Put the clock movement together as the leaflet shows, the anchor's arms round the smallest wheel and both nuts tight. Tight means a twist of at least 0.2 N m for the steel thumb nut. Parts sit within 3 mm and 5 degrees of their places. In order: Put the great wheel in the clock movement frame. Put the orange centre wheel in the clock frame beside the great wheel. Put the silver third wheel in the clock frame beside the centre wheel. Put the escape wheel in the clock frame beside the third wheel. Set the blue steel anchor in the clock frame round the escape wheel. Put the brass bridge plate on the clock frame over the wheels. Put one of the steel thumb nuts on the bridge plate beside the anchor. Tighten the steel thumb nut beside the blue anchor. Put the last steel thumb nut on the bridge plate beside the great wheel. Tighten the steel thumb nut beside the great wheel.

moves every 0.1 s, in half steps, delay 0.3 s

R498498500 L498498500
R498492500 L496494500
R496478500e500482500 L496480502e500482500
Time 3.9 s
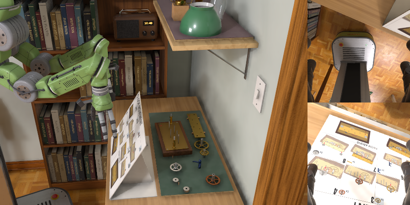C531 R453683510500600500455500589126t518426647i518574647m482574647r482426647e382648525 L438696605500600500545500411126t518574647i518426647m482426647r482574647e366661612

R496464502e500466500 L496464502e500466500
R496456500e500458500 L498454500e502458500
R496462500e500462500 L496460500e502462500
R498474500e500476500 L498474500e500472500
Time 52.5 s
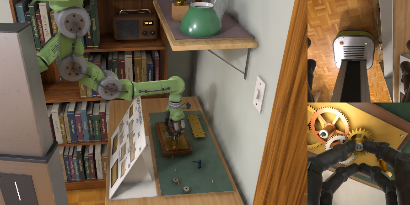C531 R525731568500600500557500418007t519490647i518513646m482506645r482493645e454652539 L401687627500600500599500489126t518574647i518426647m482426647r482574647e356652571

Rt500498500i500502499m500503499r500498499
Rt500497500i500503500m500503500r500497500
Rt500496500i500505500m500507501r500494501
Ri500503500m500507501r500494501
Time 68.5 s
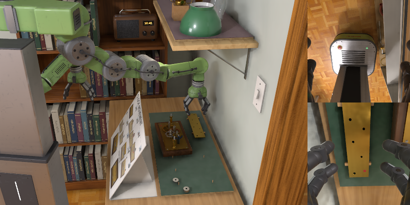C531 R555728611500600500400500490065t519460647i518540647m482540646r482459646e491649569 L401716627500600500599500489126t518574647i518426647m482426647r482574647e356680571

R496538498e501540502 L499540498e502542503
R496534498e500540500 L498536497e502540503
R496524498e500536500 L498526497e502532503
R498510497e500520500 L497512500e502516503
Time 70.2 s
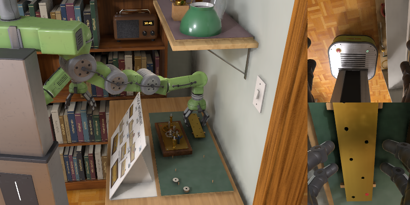C531 R556744610500600500400500490065t519460647i518540647m482540646r482459646e493662570 L401728627500600500599500489126t518574647i518426647m482426647r482574647e356693571

R496498498
hold
hold
Rt500501500i500499500m500499500r500501500
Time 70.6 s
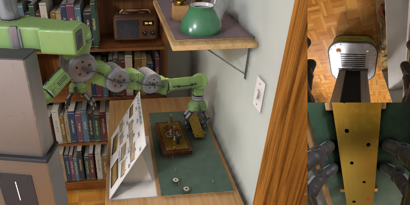C531 R556746610500600500400500490065t519460647i518540647m482540646r482459646e493662570 L401728627500600500599500489126t518574647i518426647m482426647r482574647e356693571

Rt500506500i500494500m500494500r500506500
Rt500512500i500488500m500488500r500512500
Ri500488500r500512500
Rt500508498i500488498m500489498r500511498
Rt500516495i500477493m500476493r500523493
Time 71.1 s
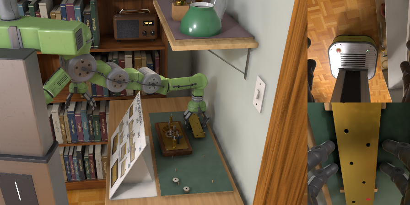C531 R556746610500600500400500490060t519463647i518539647m482538646r482462646e493662570 L401728627500600500599500489126t518574647i518426647m482426647r482574647e356693571

Rt500527490i500463485m500462485r500537485
R496492495t500528490i500462485m500461484r500539485
R496486495
R498480497m500462485
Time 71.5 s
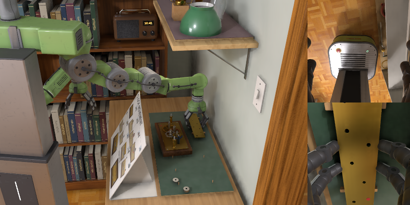C531 R556746610500600500400500490048t519468646i518532646m482532646r482468646e493662570 L401728627500600500599500489126t518574647i518426647m482426647r482574647e356693571

R496482498t500526491i500463486r500537486
R497486500m500463485r500536486
R496488498
hold
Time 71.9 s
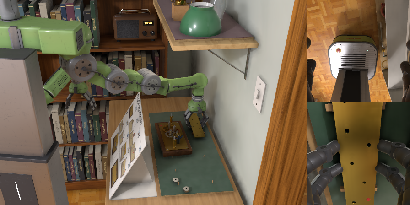C531 R556745610500600500400500490047t519469646i518532646m482532646r482468646e492663569 L401729627500600500599500489126t518574647i518426647m482426647r482574647e356694571

hold
hold
R496490498t499525492i500464487m500463486 L498494497
R496482498e501484502 L498486497e502488503
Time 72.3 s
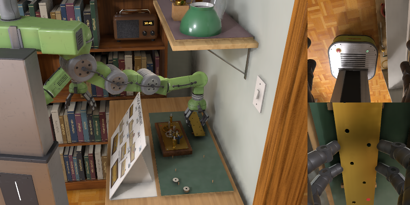C531 R556744610500600500400500490047t519469646i518532646m482532646r482468646e492663569 L401729627500600500599500489126t518574647i518426647m482426647r482574647e356694571

R495470496e501470502 L496474498e502474503
R496456495e503456500 L497460500e502460503
R496446495e501448502 L496450498e502452503
R498436497e501448502 L498442497e502446503
R495438496e500450500 L498442497e502444503
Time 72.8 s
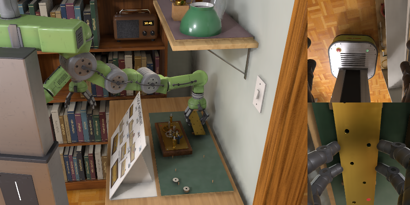C531 R556740610500600500400500490047t518468646i518532646m482532646r482468646e492658569 L401725627500600500599500489126t518574647i518426647m482426647r482574647e356689571

R495442496e501448502 L498446497e502446503
R495446496e501448502 L496450498e502450503
R497446500e502448503 L497452500e502452503
R496450498e502450503 L498454497e502456503
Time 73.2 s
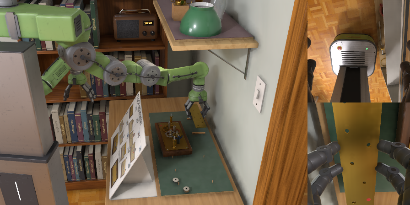C531 R556728610500600500400500490047t518468646i518532646m482532646r482468646e492648569 L401713627500600500599500489126t518574647i518426647m482426647r482574647e356677571

R495454496e502452503 L498456497e502458503
R495452496e501452502 L496454498e502456503
R495450496e502450503 L496454498e502454503
R496448498e502450503 L498454497e502454503
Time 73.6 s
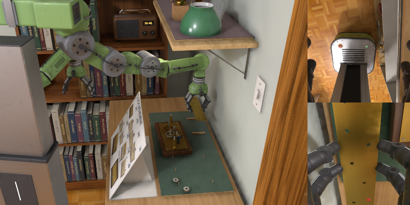C531 R556718610500600500400500490047t518468646i518532646m482532646r482468646e492639569 L401703627500600500599500489126t518574647i518426647m482426647r482574647e356668571

R496450498e504452502 L498454497e502456503
R495452496e504452502 L498456497e502458503
R496460495e504450502 L496464498e502464503
R496472495e505458504 L496476498e502474503
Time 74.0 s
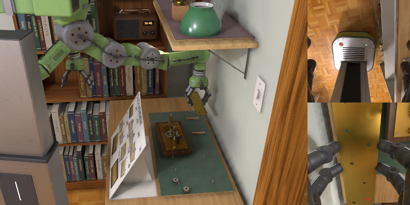C531 R556709610500600500400500490047t518468646i518532646m482532646r482468646e492629569 L401694627500600500599500489126t518574647i518426647m482426647r482574647e356658571

hold
hold
L499498498
R496492498
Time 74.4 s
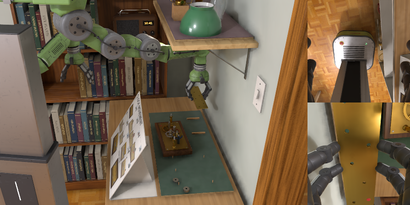C531 R556703610500600500401500490047t518468646i518532646m482532646r482468646e492622569 L401688627500600500599500489126t518574647i518426647m482426647r482574647e356653571

hold
R494492495
R487496490
R477500480500498500500
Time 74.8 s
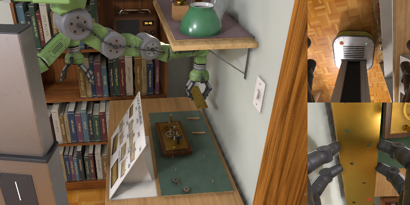C531 R556703610500600500400500490047t518468646i518532646m482532646r482468646e492622569 L401688627500600500599500489126t518574647i518426647m482426647r482574647e356653571

R462508464
R446514450500498500500
R435518439500498500500
R431518437500496500500
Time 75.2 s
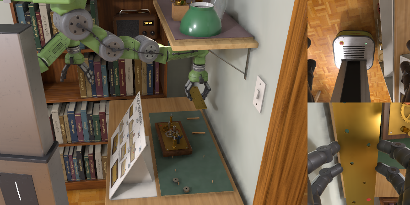C531 R553704608500600500401500489047t518468646i518532646m482532646r482468646e487629565 L401688627500600500599500489126t518574647i518426647m482426647r482574647e356653571

R430520436
R432522439498496501500
R436526441t501525492i499464487m499463486r499535487
R443530446498498501500
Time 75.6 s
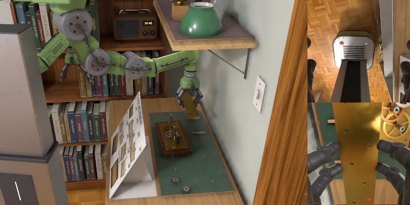C531 R540708595501600500401501487047t518468646i518532646m482532646r482468646e471644554 L401688627500600500599500489126t518574647i518426647m482426647r482574647e356653571

R452536454500498500500i499464487m499463486r499536487
R462538464500498500500i499464487m499463486r499536487
R476534478i499464487m499463486r499536487
R490526490i499464487m499464486r499536487
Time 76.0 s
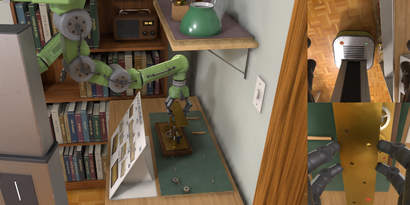C531 R528715583501600500401501485047t519469646i518532646m482532646r482468646e458651545 L401688627500600500599500489126t518574647i518426647m482426647r482574647e356653571

R496516498i499464487m499464486r499535487
R499506498
hold
hold
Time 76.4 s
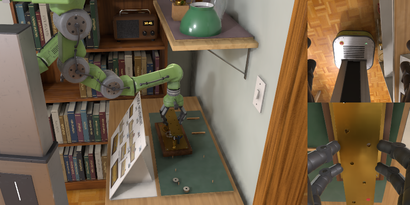C531 R524722580500600500401500485047t519469646i518532646m482532646r482468646e455654543 L401688627500600500599500489126t518574647i518426647m482426647r482574647e356653571

R496494498
hold
hold
hold
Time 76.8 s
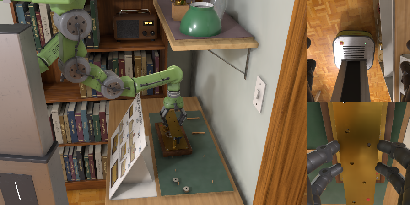C531 R524723580500600500401500485047t519469646i518532646m482532646r482468646e455654543 L401688627500600500599500489126t518574647i518426647m482426647r482574647e356653571

R500496500
R500496500
hold
hold
R496498498500498500500
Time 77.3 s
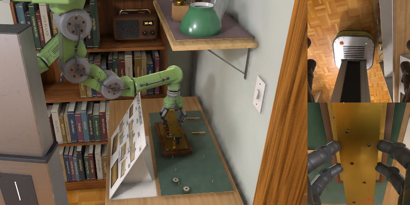C531 R524723580500600500401500485047t519469646i518532646m482532646r482468646e456654543 L401688627500600500599500489126t518574647i518426647m482426647r482574647e356653571

R496502498
R497506500
R499504498
R499502498
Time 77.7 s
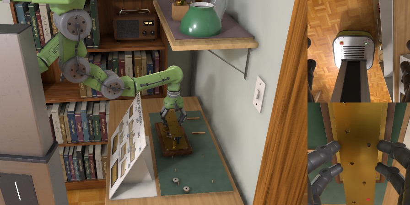C531 R524724580500600499401500484047t519469646i518532646m482532646r482468646e456654543 L401688627500600500599500489126t518574647i518426647m482426647r482574647e356653571

R499500498
hold
hold
R496496498
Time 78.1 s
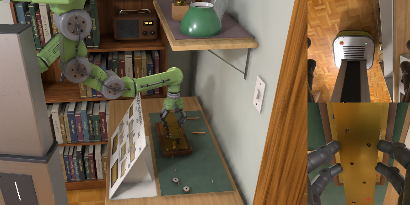C531 R524726580500600499401500484047t519469646i518532646m482532646r482468646e456654544 L401688627500600500599500489126t518574647i518426647m482426647r482574647e356653571

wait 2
R499502498
R499506498
R498510497
R498510497
R498506497
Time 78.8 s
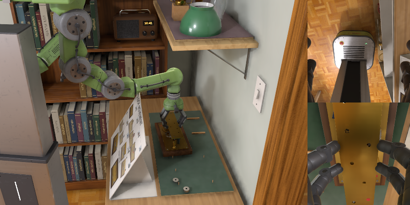C531 R524727580500600500401500484047t519469646i518532646m482532646r482468646e456654544 L401688627500600500599500489126t518574647i518426647m482426647r482574647e356653571

R497504500t500519495i499472492m499472491r499528492
Rt500506499i500490498m500490498r500510498
R497496500t500499500i500501500m500501500r500499500
Rt500499500i500501500r500499500
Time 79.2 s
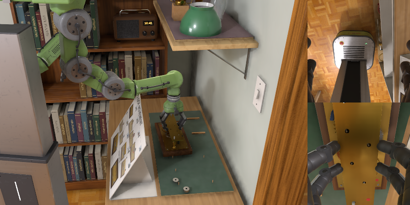C531 R524729580500600499401500484047t519469646i518532646m482532646r482468646e456655544 L401688627500600500599500489126t518574647i518426647m482426647r482574647e356653571

Rt500499500i500502500m500502500r500499500
Rt500498500i500502500m500502500r500499500
Rt500495500i500505500m500505500r500495500
Rt500493500i500506500m500507500r500493500
Rm500505500
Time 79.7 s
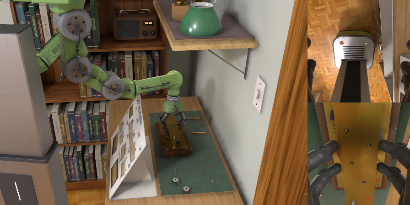C531 R524729580500600500401500484053t519466646i518535646m482535646r482466646e456655544 L401688627500600500599500489126t518574647i518426647m482426647r482574647e356653571

Rt499497500
hold
hold
R499488498
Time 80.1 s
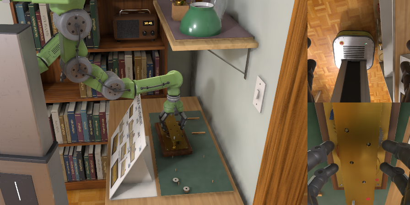C531 R524729580500600500401500484065t518459646i518540646m482540646r482459646e456655544 L401688627500600500599500489126t518574647i518426647m482426647r482574647e356653571

R498474497
R498452497
R497436492500498500500t500503500i500497500m500497500r500503500
R498428481t500509500i500491500m500491500r500509500
R497432464501498502500t500512500i500488500m500488500r500512500
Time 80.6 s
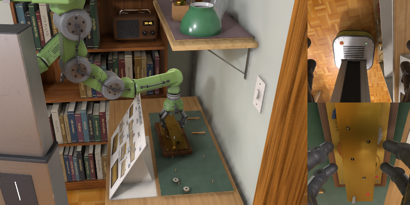C531 R524724580500600500401500484066t518459646i518541646m482540646r482459646e455654543 L401688627500600500599500489126t518574647i518426647m482426647r482574647e356653571

R498450451500496503500t500512500i500488500m500488500r500512500
R497468444498496501500t500503500i500496500m500496500r500504500
R496484452t500512497i500483496m500483496r500517496
R497492467498498501500t500503500i500497500m500497500r500503500
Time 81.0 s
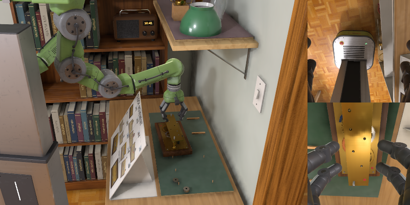C531 R524711574501600501402501482044t518470646i518530646m482530646r482469646e453651540 L401688627500600500599500489126t518574647i518426647m482426647r482574647e356653571

R498496481t500507498i500491498m500491498r500509498
R497498490t500514496i500482494m500482494r500518494
R498498494500500500500t500498501i500503501m500504501r500497501
Rm500508503r500493503
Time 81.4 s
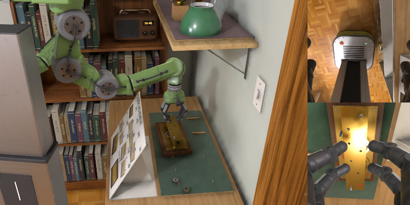C531 R523709566500600500402500480029t518477645i518522645m482522645r482478645e452651538 L401688627500600500599500489126t518574647i518426647m482426647r482574647e356653571

hold
hold
hold
R503504488500498500500r500499500
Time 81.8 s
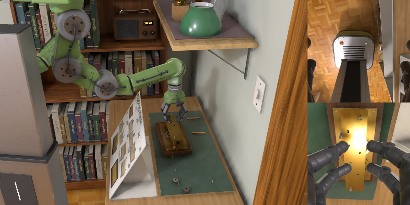C531 R523709566500600500402500480031t518476646i518523646m482523646r482477646e452651538 L401688627500600500599500489126t518574647i518426647m482426647r482574647e356653571

R511516461498496501500
R519530427497494500500e506494485
R525546392497492500500e507488477
R519558364498490501500e507480469 Le500500500
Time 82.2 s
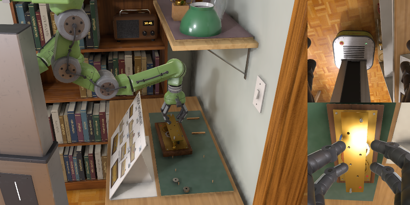C531 R525710562499600499402499479033t518475646i518524646m482525647r482475647e452651537 L401688627500600500599500489126t518574647i518426647m482426647r482574647e356653571

R506564348500488500500
R490564351502490499500
R477560363500492497500
R470550386500494497500
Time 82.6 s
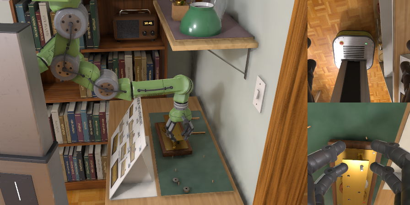C531 R529722536498600499404498472033t518475646i518524646m482525647r482475647e454648531 L401687627500600500599500489126t518574647i518426647m482426647r482574647e356652571

R468538413
R478524446
R489510476499500498500
hold
